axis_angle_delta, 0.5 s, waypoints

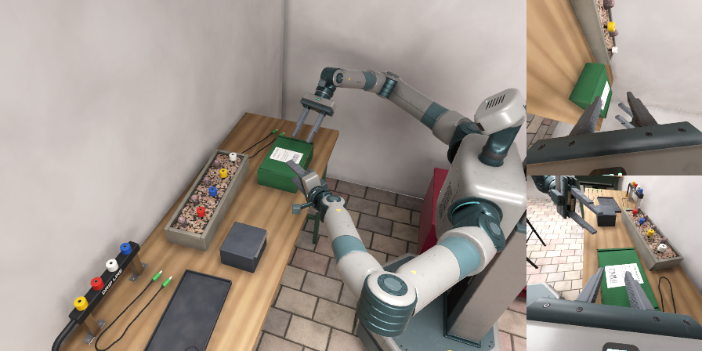R 655 -90 950, 21 74 -64, 96 -28 0, 50. L 627 119 952, 66 -72 -22, 31 -1 95, 60. Base. Camera 383 1037 1769, 27 -70 -66, -94 -35 -1

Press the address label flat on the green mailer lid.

right position: -1.5 -8.0 3.8; rotation: -0.86 -0.06 -0.50 0.2; gripper: 6.0
left position: 0.0 0.0 0.1; rotation: 0.94 -0.35 -0.01 0.1
base: 0.0 0.0 0.0
